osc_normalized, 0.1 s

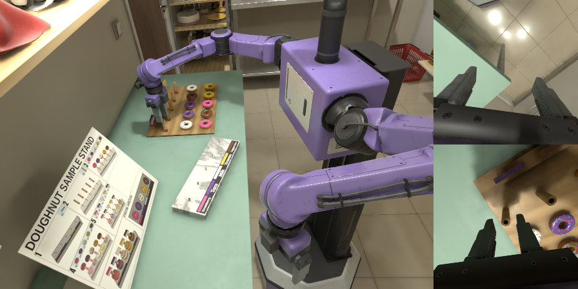R 586 -313 87, 0 0 -100, -51 -86 0, 36. L 334 440 171, 0 0 -100, -34 94 0, 94. Base. Camera 472 741 780, -7 -76 -65, -98 18 -10

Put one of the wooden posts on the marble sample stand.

[-0.005, 0.003, -0.055, 0.000, 0.000, 0.000, 0.23, 0.000, 0.000, 0.000, 0.000, 0.000, 0.000, -1.00, 0.000, 0.000, 0.000]
